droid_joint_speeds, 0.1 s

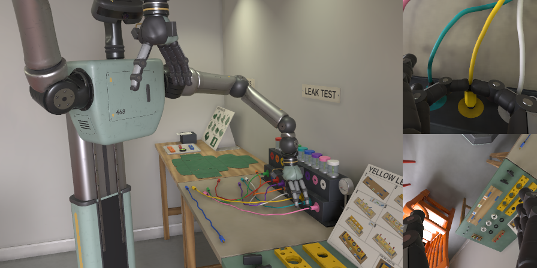R joints 160 22 -130 100 -77 60 62, 455 -165 583, 0 0 -100, 0 100 0, 126, tips 0 -75 145, 23 74 147, 0 74 147, -23 74 147. L joints 56 82 -90 85 -47 3 55, 420 569 44, 15 -8 -99, -78 60 -17, 1, tips 0 11 128, 23 -78 145, 0 -8 130, -23 -77 145. Torso joints 838. Base. Camera 1112 -753 628, -66 73 -20, 75 66 -4

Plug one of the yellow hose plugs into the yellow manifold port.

[-0.01, -0.02, 0.00, -0.02, 0.00, 0.00, 0.00, 0.00, 0.000, 0.000, 0.000, 0.000, 0.000, 0.000, 0.000, 0.000, 0.000, 0.000, 0.000, 0.000, 0.02, -0.05, 0.02, -0.17, -0.03, 0.08, -0.09, 1.00, 0.000, 0.000, 0.000, 0.000, 0.000, 0.000, 0.000, 0.000, 0.000, 0.000, 0.000, 0.000, 0.000, 0.000, 0.000, 0.00]
